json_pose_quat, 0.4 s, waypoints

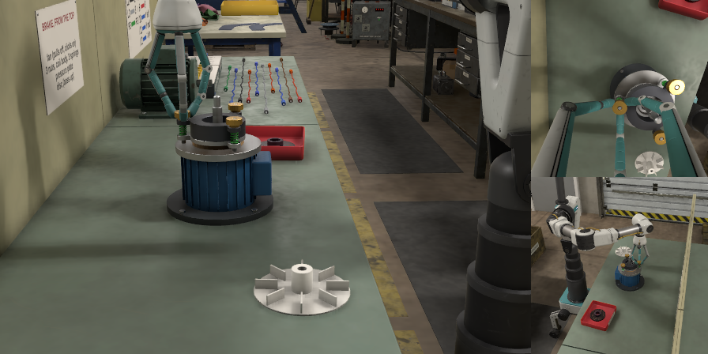R 564 -169 179, 0 0 -100, -93 36 0, 21, tips 0 -16 199, 16 8 199, -14 10 199. Base. Camera 429 1027 466, -1 -95 -32, -100 1 -1
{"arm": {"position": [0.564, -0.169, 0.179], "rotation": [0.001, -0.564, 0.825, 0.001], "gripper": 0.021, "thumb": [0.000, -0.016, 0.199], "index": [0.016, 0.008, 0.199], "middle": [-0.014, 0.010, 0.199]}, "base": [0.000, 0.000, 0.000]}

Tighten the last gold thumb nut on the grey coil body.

{"arm": {"position": [0.563, -0.170, 0.180], "rotation": [0.001, -0.502, 0.865, -0.001], "gripper": 0.006, "thumb": [0.000, 0.006, 0.191], "index": [-0.012, -0.004, 0.187], "middle": [0.011, -0.010, 0.187]}}
